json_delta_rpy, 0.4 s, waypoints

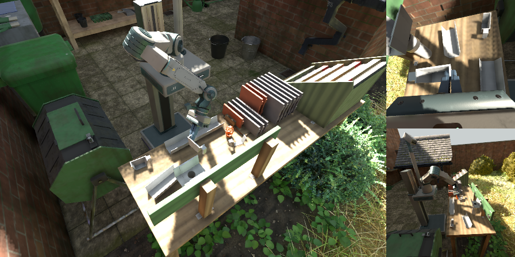R 517 -194 185, 23 -57 -79, -97 -8 -23, 3. Base. Camera 1015 -571 965, -52 40 -75, 60 80 1

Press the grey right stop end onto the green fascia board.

{"arm": {"position": {"x": -0.4, "y": -143.4, "z": 62.8}, "rotation": {"roll": -0.4, "pitch": 0.0, "yaw": -2.6}, "grip": 0.00}, "base": {"forward": 0.1, "left": 0.0, "turn_left": 0.0}}
